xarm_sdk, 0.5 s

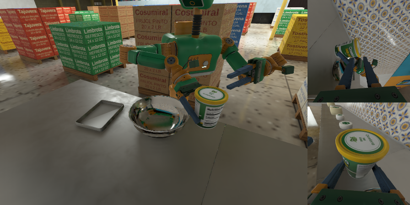R 499 -166 1038, 82 25 -51, 30 -95 1, 77. L 459 -66 1129, 22 -97 -13, -10 -15 98, 27. Camera 844 -422 1347, -82 19 -54, 24 97 -2
right.set_servo_cartesian([499.5, -165.7, 1038.3, 178.6, -59.3, 18.7])
right.set_gripper_position(815)
left.set_servo_cartesian([459.2, -66.4, 1128.8, 97.3, -7.5, 12.0])
left.set_gripper_position(292)

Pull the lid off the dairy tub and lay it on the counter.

right.set_servo_cartesian([500.8, -158.8, 1038.6, 179.1, -59.5, 19.1])
right.set_gripper_position(709)
left.set_servo_cartesian([476.0, -79.2, 1128.9, 95.8, -0.2, 13.3])
